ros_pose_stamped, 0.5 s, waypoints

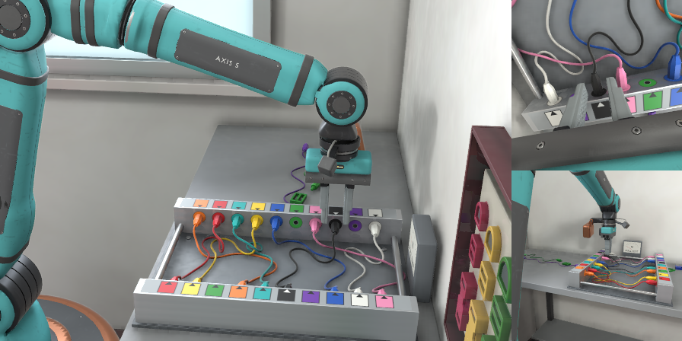R 738 -24 70, 0 0 -100, -100 0 0, 27. Camera 712 -1121 651, -10 91 -41, 99 11 0
pose: {position: {x: 0.7382, y: -0.0241, z: 0.0700}, orientation: {x: -0.707, y: 0.707, z: -0.002, w: 0.000}}
gripper: {position: 0.0273}

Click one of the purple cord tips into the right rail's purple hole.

pose: {position: {x: 0.6794, y: 0.0559, z: 0.0888}, orientation: {x: -0.696, y: 0.718, z: -0.001, w: -0.001}}
